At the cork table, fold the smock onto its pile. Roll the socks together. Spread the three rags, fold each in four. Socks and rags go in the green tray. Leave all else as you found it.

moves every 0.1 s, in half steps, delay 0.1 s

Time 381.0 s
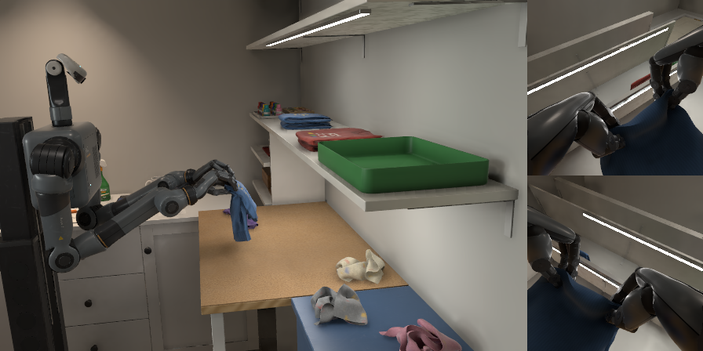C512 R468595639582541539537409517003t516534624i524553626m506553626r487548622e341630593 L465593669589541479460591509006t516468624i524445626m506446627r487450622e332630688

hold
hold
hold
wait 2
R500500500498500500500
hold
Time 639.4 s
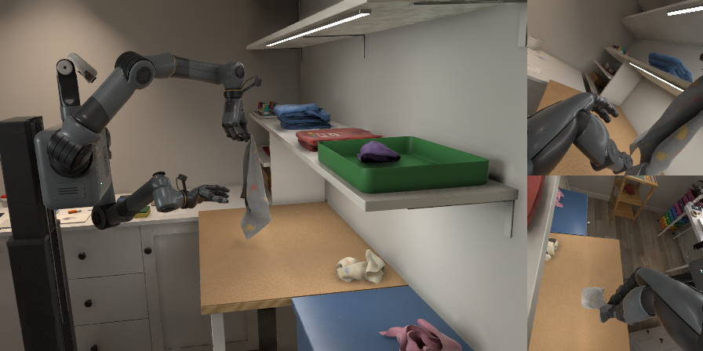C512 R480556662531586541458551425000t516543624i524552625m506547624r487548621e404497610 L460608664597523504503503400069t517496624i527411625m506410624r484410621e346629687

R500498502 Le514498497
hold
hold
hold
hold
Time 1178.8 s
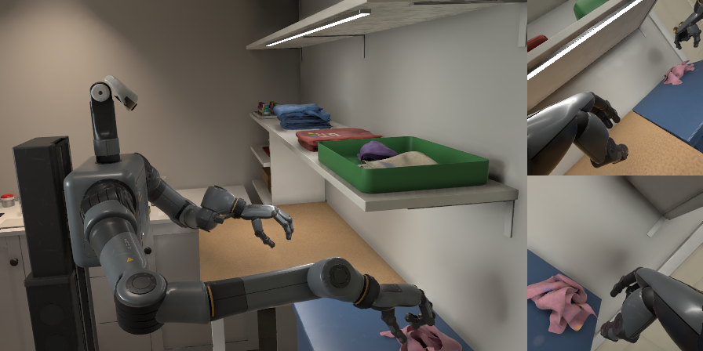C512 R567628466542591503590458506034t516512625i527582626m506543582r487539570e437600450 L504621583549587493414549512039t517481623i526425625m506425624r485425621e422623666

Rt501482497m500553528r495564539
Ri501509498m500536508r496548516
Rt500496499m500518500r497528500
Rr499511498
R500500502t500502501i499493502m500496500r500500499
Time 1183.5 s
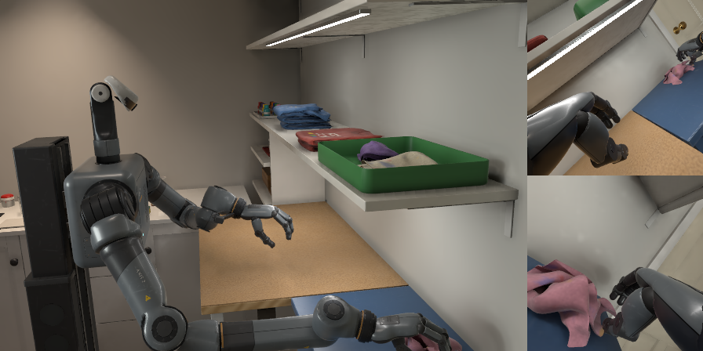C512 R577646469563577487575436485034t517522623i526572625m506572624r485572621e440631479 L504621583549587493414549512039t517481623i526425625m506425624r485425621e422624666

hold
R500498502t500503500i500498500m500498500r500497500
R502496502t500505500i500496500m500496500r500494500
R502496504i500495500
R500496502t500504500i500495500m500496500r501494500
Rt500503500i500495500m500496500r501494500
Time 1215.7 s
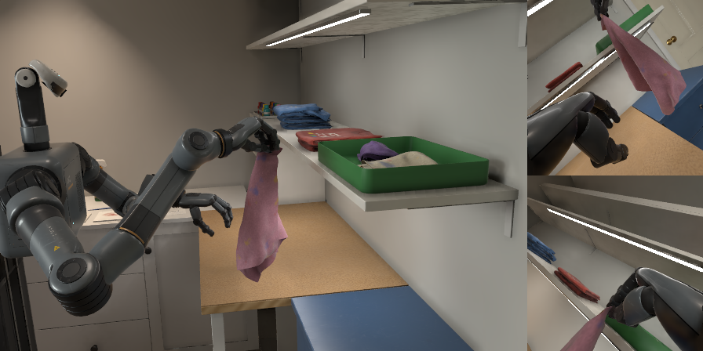C512 R498545542565557550544418537000t515542623i524549624m506548624r487548621e408592454 L460610583549587495413549508039t517481623i526425625m506425624r485425621e374612662

R500498504498478502500
R500498506498478502500
R500498506500478502500m500491495
R500498506500478502500
R500498506498478502500e497448488
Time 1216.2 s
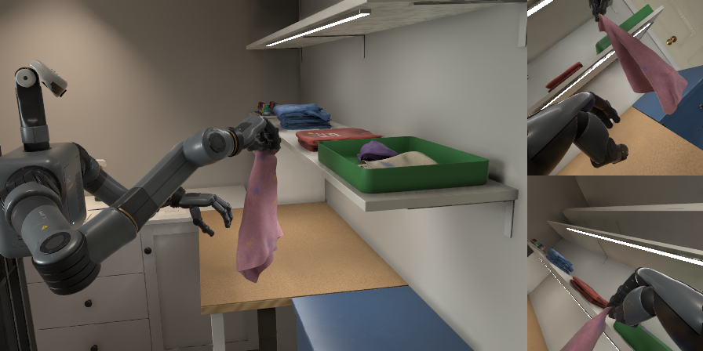C512 R497545544553559561536419547000t515542623i524549624m506548624r487548621e407578447 L460610583549587495413549508039t517481623i526425625m506425624r485425621e374612662

R500496506498478502500
R500496506498478502500
R499498508498478504500
R499498508498478502500
R499500508498478502500
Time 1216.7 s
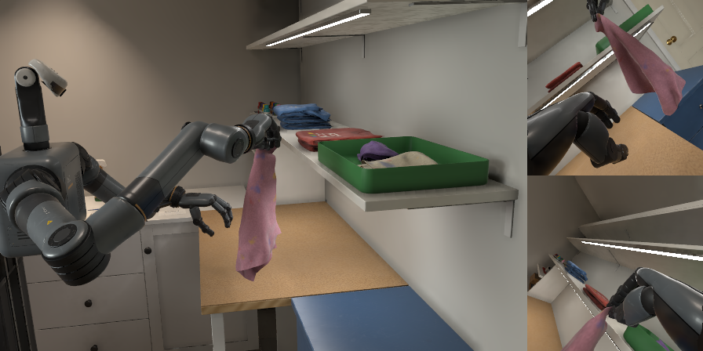C512 R497545546538561569528421555000t515542623i524549624m506548624r487548621e410575449 L460610583549587496413549508039t517481623i526425625m506425624r485425621e374612662

R499498510498478502500
R499496508498478502500
R499498508498478502500
R501498508500478502500
R501498508500478502500
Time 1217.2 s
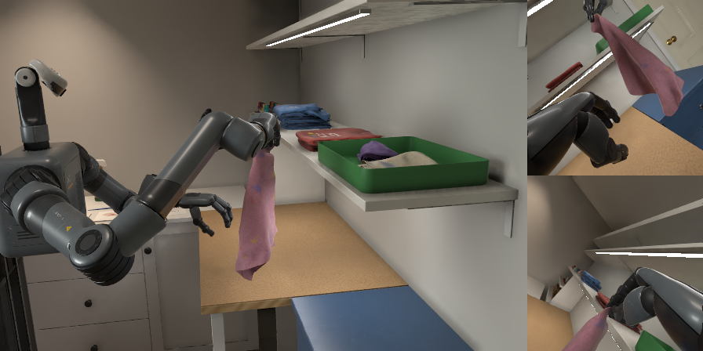C512 R496544548522563574516422561000t514542623i524549624m506548624r487548621e418579458 L460610583549587496413549508039t517481623i526425625m506425624r485425621e374612662

R499498508498480502500
R500498506498484502500
R500498504498488502500
R500500504500492502500
R500500502500496500500
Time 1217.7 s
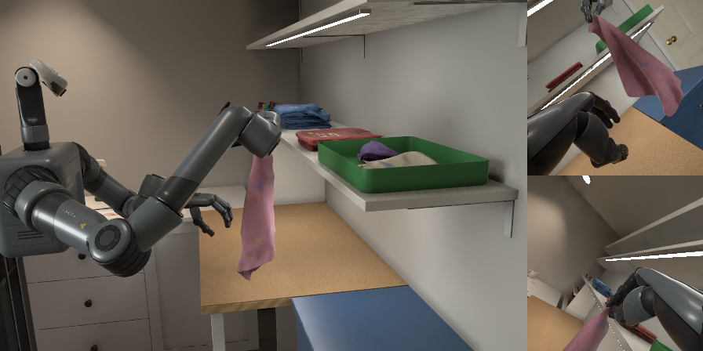C512 R496544550509564576508423564000t514542623i524549624m506548624r487548621e425579465 L460610583549587495413549508039t517481623i526425625m506425624r485425621e374612662

hold
hold
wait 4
L504496500496500502500t500504500i500497500m500497500r500497500
L510490503490498503500t500509500i501491500m500491500r499491500
L516484503486498505500
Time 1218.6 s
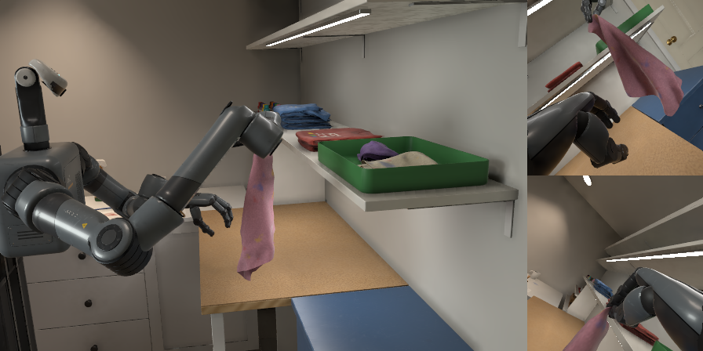C512 R496544550509564576508423564000t514542623i524549624m506548624r487548621e425579466 L461609583549587494413549507041t517482623i526425625m506424624r485424621e374612662

L522482503482498505500
L530478504476496506500t500503500
L532474504471496508500
L534474504469498508500
L534476504469498508500
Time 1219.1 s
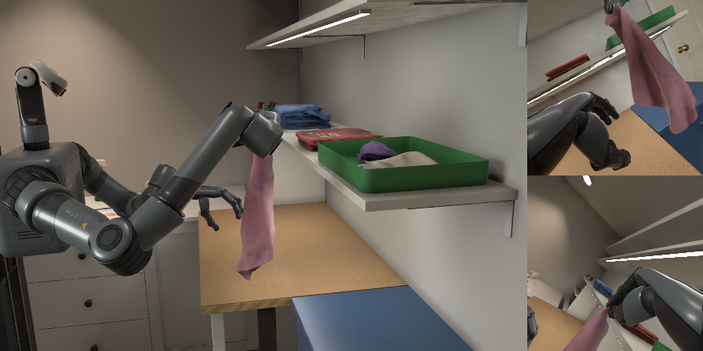C512 R496544550509564576508423564000t514542623i524549624m506548624r487548621e425579466 L467604583543587478410544495057t517490623i527416625m506416624r484416621e376613659

L534478504467496508500
L534480502468498506500
L536482502470498506500
L534484500470498506500
L534486494470500506500
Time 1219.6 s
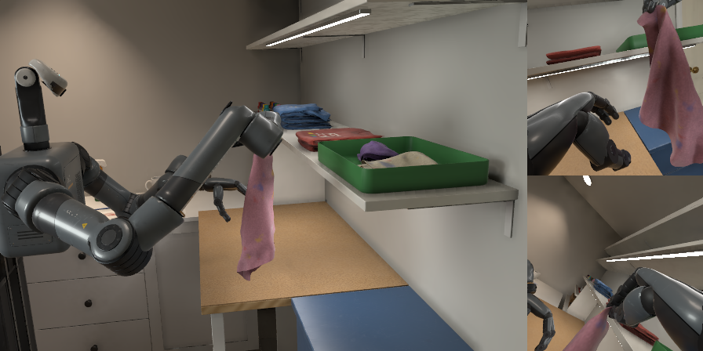C512 R496544550509564576508423564000t514542623i524549624m506548624r487548621e425579466 L476598583537580453407533482058t517491623i527416625m506416624r484416621e379614656

L535488486470500506500e517504483
L536488478468500506500
L534490472468500506500
L530490472474500504500
L524494476480500503500
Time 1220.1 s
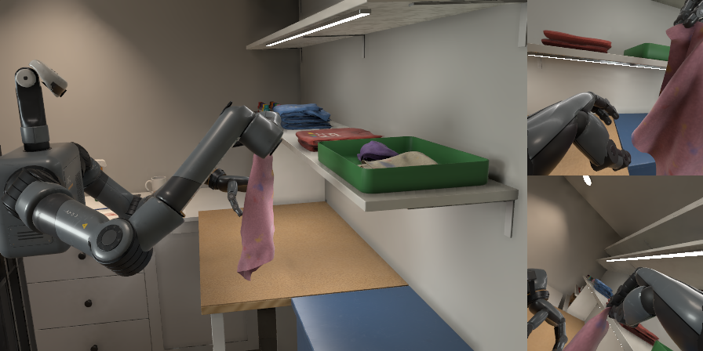C512 R496544550509564576508423564000t514542623i524549624m506548624r487548621e425579466 L486594578532565431405520475058t517491623i527416625m506416624r484416621e384616649

R498498500 L517496481484500501500
L511498489488500501500
L506498494
L502500498498500500500
hold
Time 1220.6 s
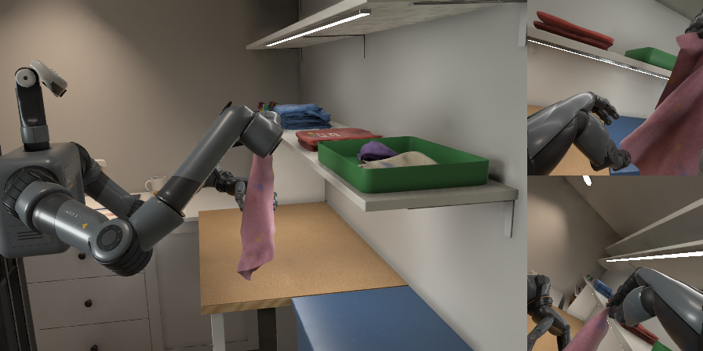C512 R496544550509564576508423564000t514542623i524549624m506548624r487548621e425579466 L491592573531556423405515473058t517491623i527416625m506416624r484416621e386618644

hold
L500502496
L503506488
L505510480
L508514476
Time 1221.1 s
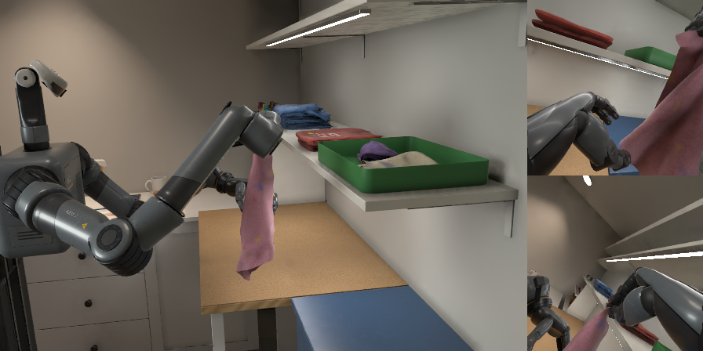C512 R496544550509564576508423564000t514542623i524549624m506548624r487548621e425579466 L491593572531555423405515473058t517491623i527416625m506416624r484416621e386618643

L508516474
L508516474
L508514476
L508514476
L505512480
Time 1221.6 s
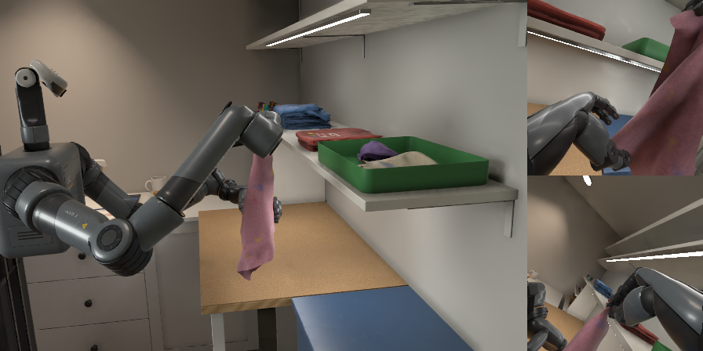C512 R496544550509564576508423564000t514542623i524549624m506548624r487548621e425579466 L493597566531555423405515473058t517491623i527416625m506416624r484416621e388619639

L503508486
L501504492
L500502498
hold
hold
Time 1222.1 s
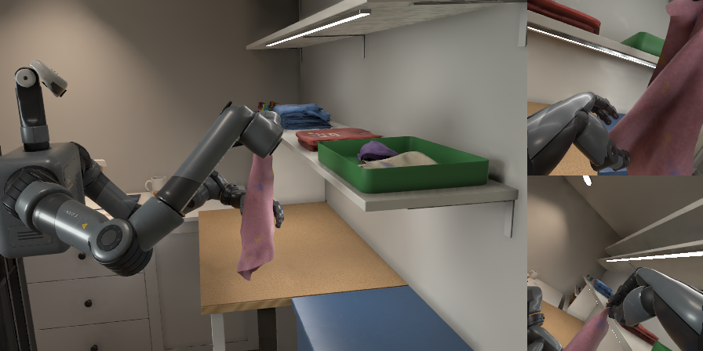C512 R496544550509564576508423564000t514542623i524549624m506548624r487548621e425579466 L494599562531555423405515473058t517491623i527416625m506416624r484416621e388620636

L500500498t500496500i500503500m500503500r500503500
L500502494t500494500i500505500m500505500r500505500
L500502494m500505500
L500502494t500495500i500505500m500505500r500505500
L500502494t500496500i500505500m500505500r500505500
L500502494t500496500i500505500m500505500r500505500
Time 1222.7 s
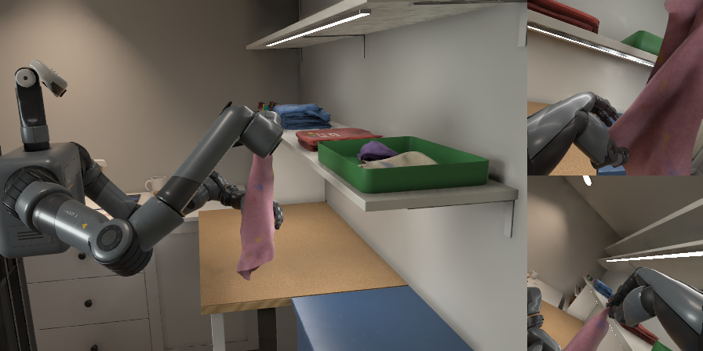C512 R496544550509564576508423564000t514542623i524549624m506548624r487548621e425579466 L494600561531555423405515473047t517485623i526421625m506421624r485421621e389620635

Lt500497500i500505500m500505500r500505500
Lt500497500i500505500m500505500r500506500
L500500500t500497500i500505500m500505500r500505500
Lt500496500i500505500m500505500r500506500
Lt500496500i500505500m500505500r500506500
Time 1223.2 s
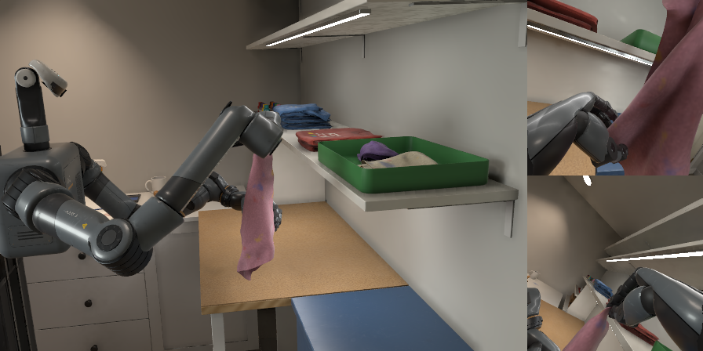C512 R496544550509564576508423564000t514542623i524549624m506548624r487548621e425579466 L495600560531555423405515473034t517480623i526429625m506429624r485430621e389620634

Lt500496500i500505500m500505500r501506500
Lt500496500i500505500m500505500r501506500
Lt500496500i500505500m500505500r501506500
Lt500496500i500505500m500505500r501506500
Lt500496500i499505500m500505500r501506500
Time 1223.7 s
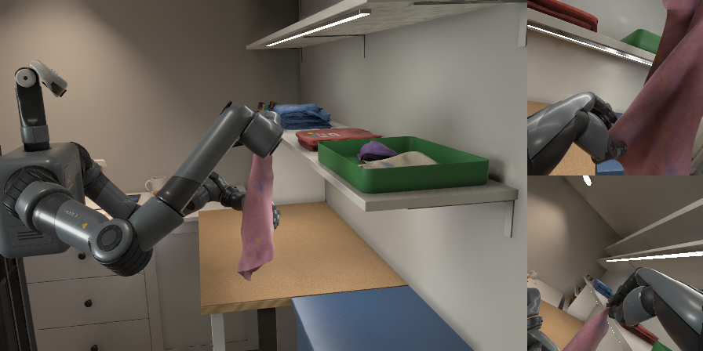C512 R496544550509564576508423564000t514542623i524549624m506548624r487548621e425579466 L495600560531555423405515473021t517474623i525437625m506437625r486439621e389620634

Lt500496500i499505500m500505500r501506500
Lt500496500i499506500m500505500r501506500
Lt500495500i499506500m500505500r501506499
Lt500495500i499506500m500505500r501506499
Lt500495500i499506499m500505500
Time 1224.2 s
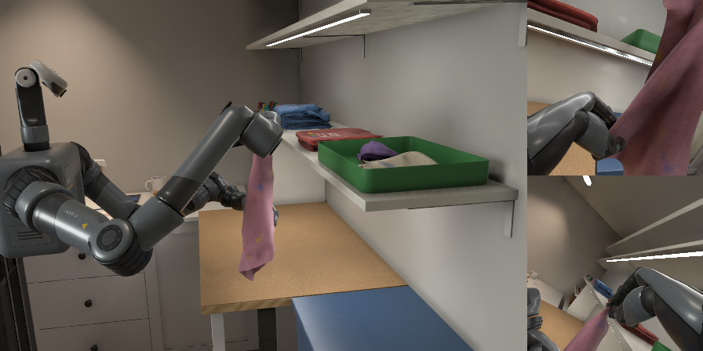C512 R496544550509564576508423564000t514542623i524549624m506548624r487548621e425579466 L495600560531555423405515473007t517469623i524445625m506445625r487448621e389620634

Lt500495500i499506499m500505500r500503500
Lt500495500m500505500
Lt500494500
Lt500491498i500505498m500504498
Lt502478492i499513495m500508495
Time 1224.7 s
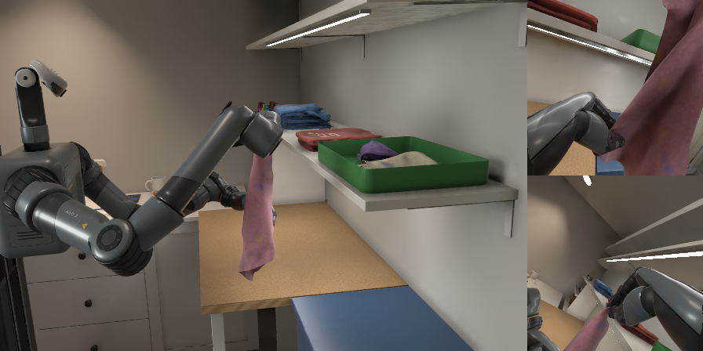C512 R496544550509564576508423564000t514542623i524549624m506548624r487548621e425579466 L495600560531555423405515473001t517466625i524449625m506449626r487452621e389620634

Lt504468485i498519491m500512493
Lt504466484i498521490m500514493
hold
hold
hold
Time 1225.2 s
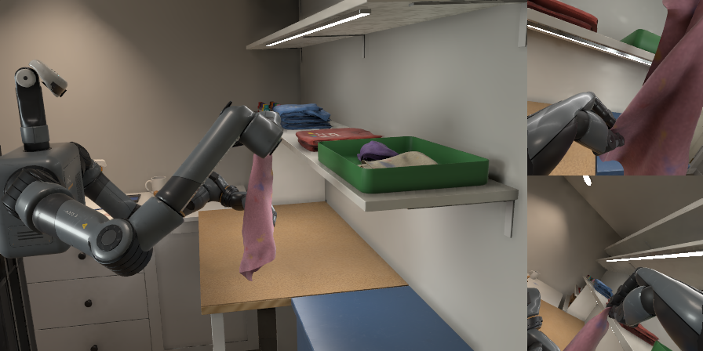C512 R496544550509564576508423564000t514542623i524549624m506548624r487548621e425579466 L495600560531555423405515473000t517465624i524451625m506448627r487453621e389620634

hold
hold
hold
hold
hold
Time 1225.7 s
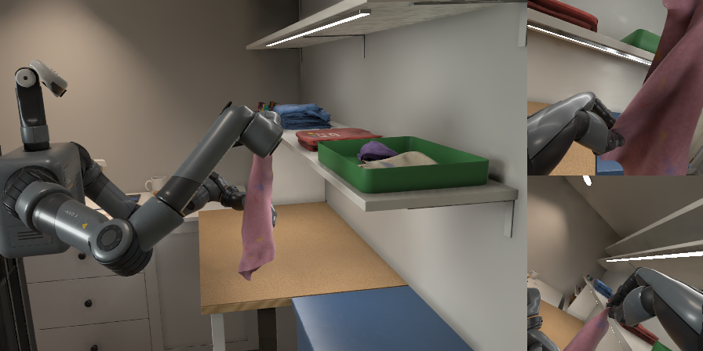C512 R496544550509564576508423564000t514542623i524549624m506548624r487548621e425579466 L495600560531555423405515473000t517465624i524451625m506448627r487453621e389620634

hold
hold
hold
hold
hold
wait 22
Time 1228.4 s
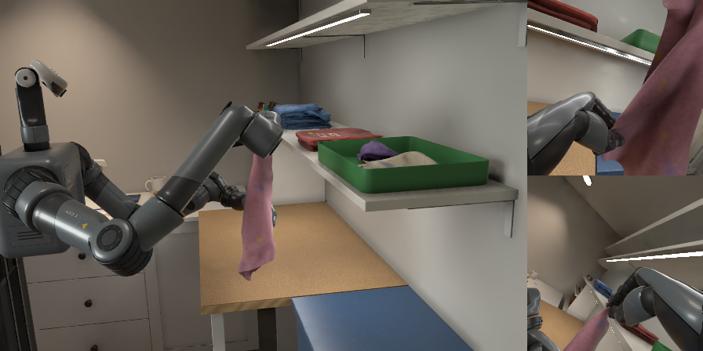C512 R496544550509564576508423564000t514542623i524549624m506548624r487548621e425579466 L495600560531555423405515473000t517464624i524451625m506447627r487453621e389620634

hold
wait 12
R500502502500504500500e495494490 L500498506504500498500
R500502504500508500500e491496485 L499496512506500498500
R498502504500512500500 L499496518508498499500
R497504508500516502500 L500494526512498499500
